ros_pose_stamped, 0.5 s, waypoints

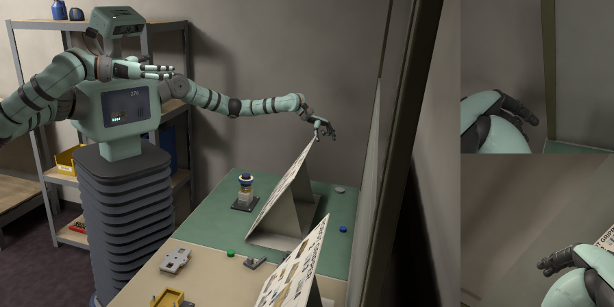R 492 -90 1446, -10 99 4, 97 10 -22, 81, tips 13 -10 103, 18 89 104, 3 90 105. L 498 667 1069, 57 -30 -77, -45 -89 1, 40, tips 13 -3 105, 13 -75 105, 5 -36 62. Base. Camera 1325 -565 1589, -70 60 -38, 65 76 0
right_pose: {position: {x: 0.4922, y: -0.0902, z: 1.4458}, orientation: {x: -0.519, y: -0.456, z: -0.422, w: 0.587}}
right_gripper: {position: 0.0806}
right_thumb: {thumb_x: 0.0126, thumb_y: -0.0103, thumb_z: 0.1033}
right_index: {index_x: 0.0178, index_y: 0.0890, index_z: 0.1043}
right_middle: {middle_x: 0.0034, middle_y: 0.0896, middle_z: 0.1053}
left_pose: {position: {x: 0.4982, y: 0.6672, z: 1.0691}, orientation: {x: 0.916, y: -0.215, z: 0.328, w: 0.085}}
left_gripper: {position: 0.0398}
left_thumb: {thumb_x: 0.0127, thumb_y: -0.0034, thumb_z: 0.1047}
left_index: {index_x: 0.0129, index_y: -0.0754, index_z: 0.1052}
left_middle: {middle_x: 0.0054, middle_y: -0.0363, middle_z: 0.0624}
base: {forward: 0.0000, left: 0.0000, turn_left: 0.000}

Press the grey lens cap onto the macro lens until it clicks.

right_pose: {position: {x: 0.4922, y: -0.0905, z: 1.4458}, orientation: {x: -0.519, y: -0.456, z: -0.423, w: 0.587}}
left_pose: {position: {x: 0.5304, y: 0.7124, z: 1.0636}, orientation: {x: 0.921, y: -0.188, z: 0.335, w: 0.067}}
left_thumb: {thumb_x: 0.0127, thumb_y: -0.0032, thumb_z: 0.1047}
left_index: {index_x: 0.0129, index_y: -0.0755, index_z: 0.1052}
left_middle: {middle_x: 0.0046, middle_y: -0.0363, middle_z: 0.0625}
